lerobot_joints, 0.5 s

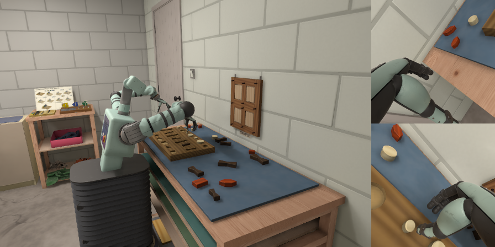R joints 121 34 -87 94 99 -93 119, 561 52 76, -1 1 -100, 100 0 -1, 31, tips 13 17 105, 17 61 106, 4 61 105. L joints 96 116 -74 102 131 -68 13, 501 461 142, -1 -1 -100, -97 25 1, 81, tips 13 10 103, 18 -89 104, 3 -90 105. Torso joints 140. Base. Camera -111 -1420 568, 38 89 -27, 91 -40 -3
{"right_j1.pos": 121.2, "right_j2.pos": 34.0, "right_j3.pos": -86.8, "right_j4.pos": 94.2, "right_j5.pos": 98.6, "right_j6.pos": -92.6, "right_j7.pos": 118.6, "right_grip.pos": 38, "right_thumb_x.pos": 12.6, "right_thumb_y.pos": 17.1, "right_thumb_z.pos": 105.4, "right_index_x.pos": 17.5, "right_index_y.pos": 60.6, "right_index_z.pos": 105.7, "right_middle_x.pos": 3.8, "right_middle_y.pos": 60.9, "right_middle_z.pos": 105.3, "left_j1.pos": 95.8, "left_j2.pos": 115.7, "left_j3.pos": -73.6, "left_j4.pos": 102.4, "left_j5.pos": 131.3, "left_j6.pos": -67.5, "left_j7.pos": 13.4, "left_grip.pos": 100, "left_thumb_x.pos": 12.7, "left_thumb_y.pos": 10.3, "left_thumb_z.pos": 103.3, "left_index_x.pos": 17.8, "left_index_y.pos": -89.1, "left_index_z.pos": 104.3, "left_middle_x.pos": 3.4, "left_middle_y.pos": -89.5, "left_middle_z.pos": 105.2, "t1.pos": 139.6, "forward.pos": 0.0, "left.pos": 0.0, "turn_left.pos": 0.0}

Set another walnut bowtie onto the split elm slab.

{"right_j1.pos": 114.1, "right_j2.pos": 57.8, "right_j3.pos": -81.9, "right_j4.pos": 112.2, "right_j5.pos": 93.9, "right_j6.pos": -84.9, "right_j7.pos": 100.5, "right_grip.pos": 42, "right_thumb_x.pos": 12.4, "right_thumb_y.pos": 16.3, "right_thumb_z.pos": 104.6, "right_index_x.pos": 17.5, "right_index_y.pos": 62.1, "right_index_z.pos": 105.7, "right_middle_x.pos": 3.8, "right_middle_y.pos": 62.4, "right_middle_z.pos": 105.3, "left_j1.pos": 95.8, "left_j2.pos": 116.0, "left_j3.pos": -73.7, "left_j4.pos": 102.6, "left_j5.pos": 131.4, "left_j6.pos": -67.4, "left_j7.pos": 13.2, "left_grip.pos": 100, "left_thumb_x.pos": 12.7, "left_thumb_y.pos": 10.4, "left_thumb_z.pos": 103.3, "left_index_x.pos": 17.8, "left_index_y.pos": -89.1, "left_index_z.pos": 104.3, "left_middle_x.pos": 3.4, "left_middle_y.pos": -89.5, "left_middle_z.pos": 105.2, "t1.pos": 140.4, "forward.pos": 0.1, "left.pos": 0.0, "turn_left.pos": 0.0}
